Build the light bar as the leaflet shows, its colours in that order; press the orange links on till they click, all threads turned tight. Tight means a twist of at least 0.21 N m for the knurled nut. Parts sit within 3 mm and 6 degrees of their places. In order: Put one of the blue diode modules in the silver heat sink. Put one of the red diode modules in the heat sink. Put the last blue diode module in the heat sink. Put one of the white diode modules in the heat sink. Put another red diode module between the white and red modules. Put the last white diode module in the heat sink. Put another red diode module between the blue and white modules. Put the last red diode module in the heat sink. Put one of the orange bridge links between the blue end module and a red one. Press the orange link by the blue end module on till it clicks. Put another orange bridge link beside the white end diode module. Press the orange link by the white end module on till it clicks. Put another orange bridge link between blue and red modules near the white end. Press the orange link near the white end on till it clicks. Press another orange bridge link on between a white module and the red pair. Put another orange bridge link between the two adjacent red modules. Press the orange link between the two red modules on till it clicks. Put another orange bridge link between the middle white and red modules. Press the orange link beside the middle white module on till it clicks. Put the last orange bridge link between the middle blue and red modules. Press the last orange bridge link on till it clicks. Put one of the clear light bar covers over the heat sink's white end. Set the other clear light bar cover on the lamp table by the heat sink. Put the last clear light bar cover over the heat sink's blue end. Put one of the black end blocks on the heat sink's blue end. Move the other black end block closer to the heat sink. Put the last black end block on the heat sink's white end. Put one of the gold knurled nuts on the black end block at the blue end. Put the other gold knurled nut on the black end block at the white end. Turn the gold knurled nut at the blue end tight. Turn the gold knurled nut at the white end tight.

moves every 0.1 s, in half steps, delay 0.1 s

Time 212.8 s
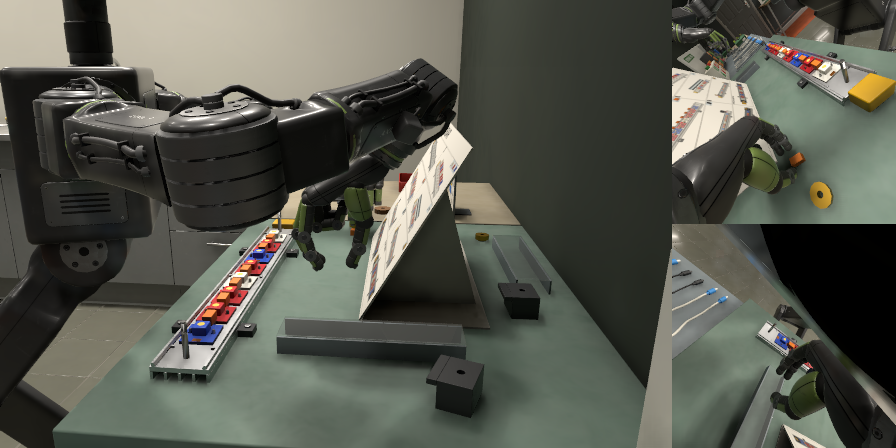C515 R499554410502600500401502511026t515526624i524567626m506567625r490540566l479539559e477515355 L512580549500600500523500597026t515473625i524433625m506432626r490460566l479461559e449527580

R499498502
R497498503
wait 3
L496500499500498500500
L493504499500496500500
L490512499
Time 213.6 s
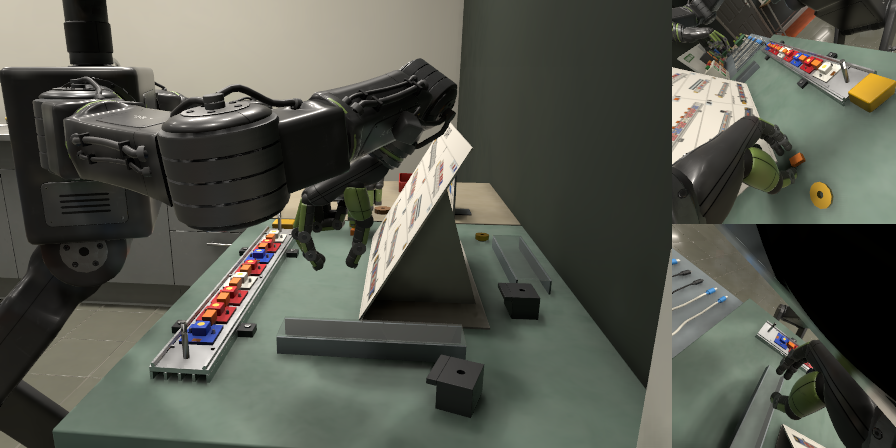C515 R499554410502600500401502511026t515526624i524567626m506567625r490540566l479539559e478515355 L512580549500600500523500597026t515473625i524433625m506432626r490460566l479461559e449527580

L491516498498496499500
L494520498
L497520500
L497516500
L497510500
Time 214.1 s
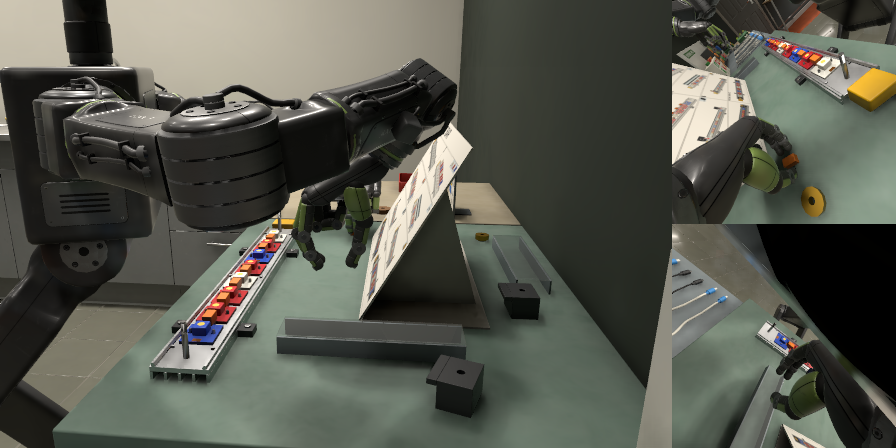C515 R499554410502600500401502511026t515526624i524567626m506567625r490540566l479539559e478515355 L511585548500600500520500598026t515473625i524433625m506432626r490460566l479461559e447530581

L497504500
hold
hold
L500498500500498500500t500494500i500505500m500506500
L500494500500496500500
Lt500494500i500505500m500506500
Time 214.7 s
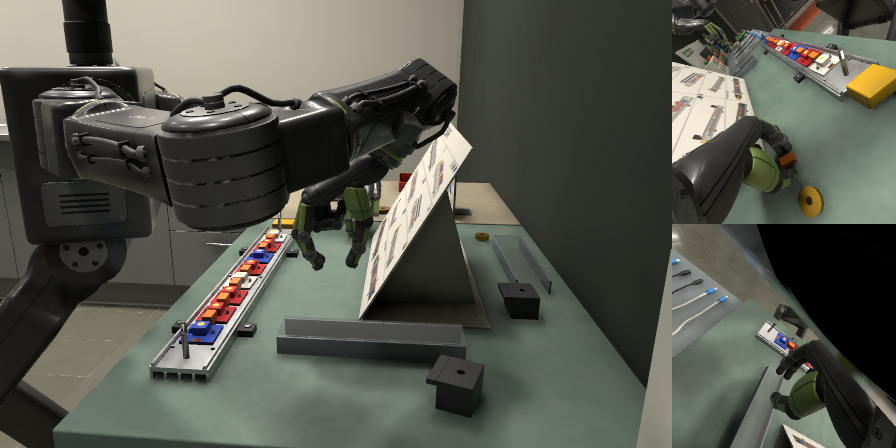C515 R499554410502600500401502511026t515526624i524567626m506567625r490540566l479539559e478515355 L511586549500600500520500598023t515472625i524434625m506434626r490460566l479461559e447530581

Lt500494500i500505500m500506500
Lt500494500i500505500m500506500
Lt500499500i500506500m500503500
Lt501493498i499503499m500503498
Lt501484494i499505497m500506496r500500498l500500498
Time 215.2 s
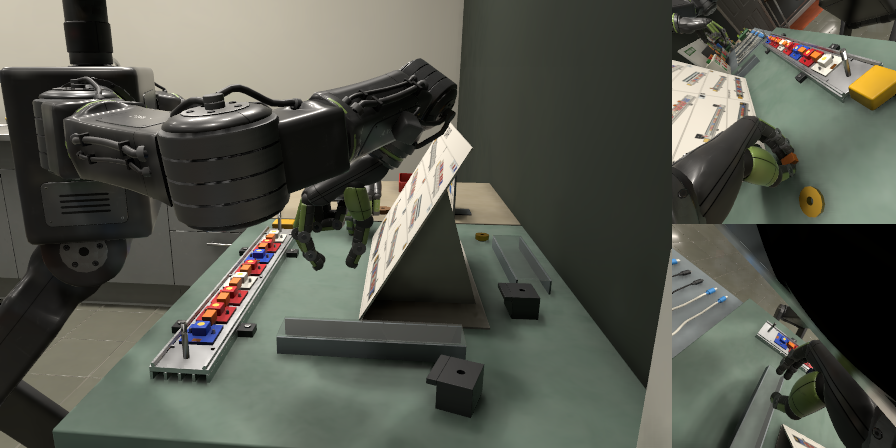C515 R499554410502600500401502511026t515526624i524567626m506567625r490540566l479539559e478515355 L511586549500600500519500598011t515467626i524440626m506441626r490460566l479461559e447530581

Lt502477491i498507496m500509495r500500497
Lt502478491i498509496m499510495l501500497
Lt502479492i498511497m499511495r500500497
Lr500500497l501499498
L497494500i498511496l500500498
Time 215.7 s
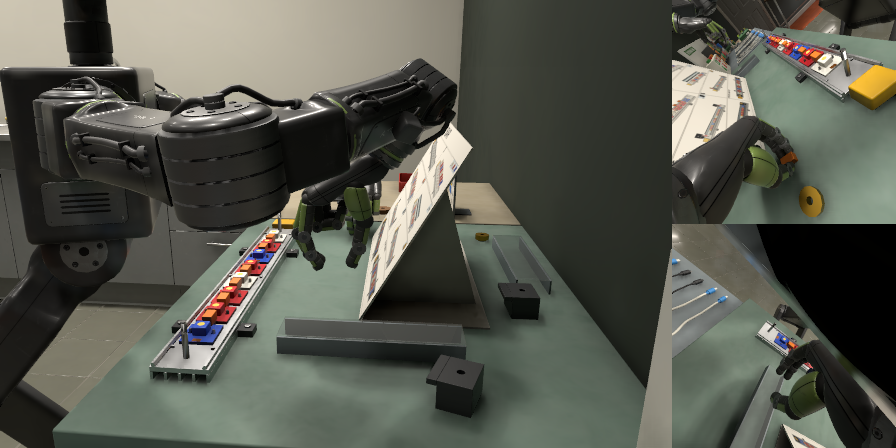C515 R499554410502600500401502511026t515526624i524567626m506567625r490540566l479539559e478515355 L511586549500600500519500598008t515464624i524440625m506441625r490460563l479461557e447530581

L497482500r500500497l500500498
L495468496500504500500
L482450481502516501500r500499497l500499498
L469438462502530501500e506470500
L455446445500540500500
